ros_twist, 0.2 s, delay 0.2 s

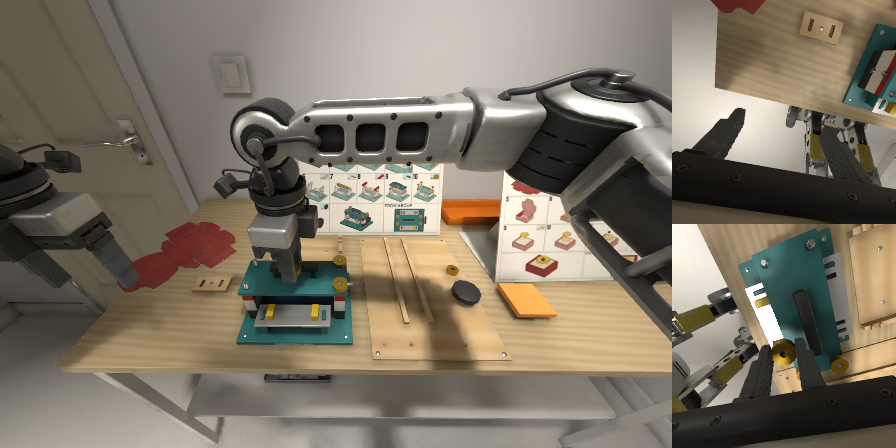R 374 71 160, 0 0 -100, 99 -12 0, 26. L 329 335 191, 0 0 -100, 1 -100 0, 87. Base. Head 0 37. Camera 127 0 436, 80 0 -61, 0 -100 0

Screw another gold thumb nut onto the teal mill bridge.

right_twist: {linear: {x: 0.013, y: 0.149, z: 0.020}, angular: {x: 0.03, y: -0.02, z: 0.63}}
right_gripper: {position: 0.000}
left_twist: {linear: {x: 0.000, y: 0.000, z: 0.000}, angular: {x: 0.00, y: 0.00, z: 0.00}}
left_gripper: {position: 0.087}
cmd_vel: {linear: {x: 0.000, y: 0.000}, angular: {z: 0.00}}
head: {pan: 0.00, tilt: 0.00}
